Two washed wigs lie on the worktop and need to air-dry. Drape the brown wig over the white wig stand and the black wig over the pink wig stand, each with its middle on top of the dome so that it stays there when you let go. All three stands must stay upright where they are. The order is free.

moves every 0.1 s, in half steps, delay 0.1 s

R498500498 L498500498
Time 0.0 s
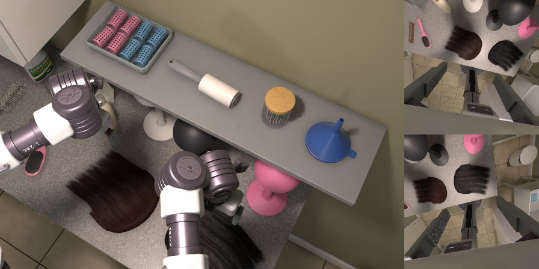C564 R503738320500600500587500451104e490673258 L430732364500600500587500450104e388673317

R498494498 L498494498e508498503
R498480498e499484508 L498480498e506484503
R496460497e497466508 L497462495e506466501
R497446495e493454509 L497446495e513456496
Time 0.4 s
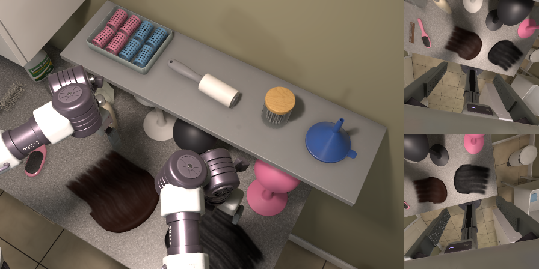C564 R503737320500600500587500451104e490672258 L431731364500600500587500450104e389671317

R497440495e491450509 L497440495e519454495
R499444496e493450509 L496444497e516454499
R498456498e503456507 L498458498e501456508
R498474500e509470506 L498474498e494468513
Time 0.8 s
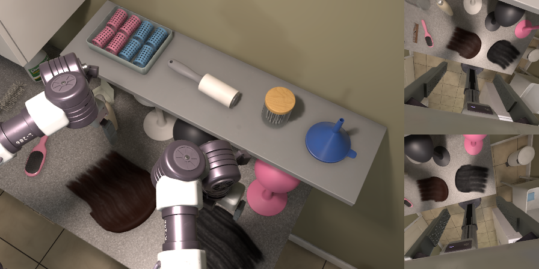C564 R503725320500600500587500450104e489662258 L430720364500600500587500450104e390662316

hold
hold
hold
hold
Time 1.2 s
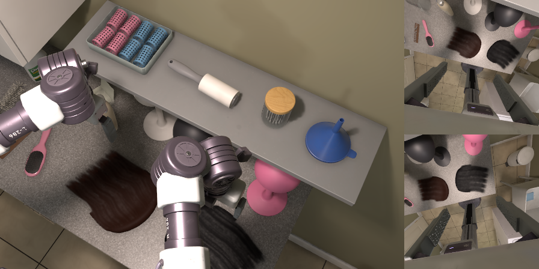C564 R503724320500600500587500451104e490658258 L430718364500600500587500450104e388658318

hold
R500542498507498497500e551516482
R504586503515496492500e596536467
R507618505522494491500e615554463
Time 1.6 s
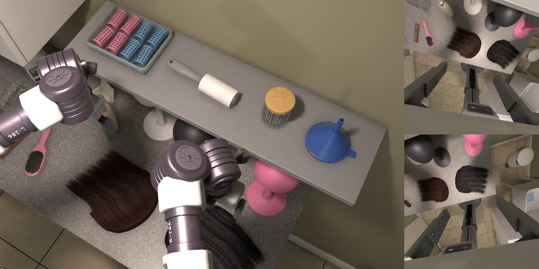C564 R503725320501600501587500451104e492658257 L430717364500600500587500450104e388658317

R509620506524494492500e603562476
R507618507523494494500e591566488
R503616509524494492500e581568499
R501616508522494491500e575576510
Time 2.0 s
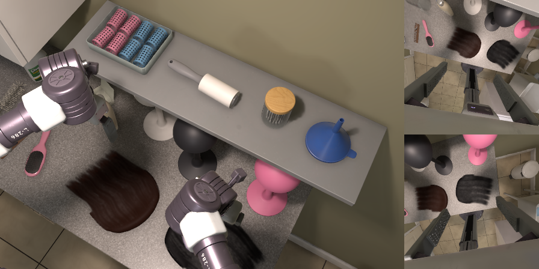C564 R505751322507599516589501455104e512669251 L431717364500600500587500450104e389658317

R501616508522494491500e566578516
R503616507522494491500
R503616507522494491500
R505616505522494491500
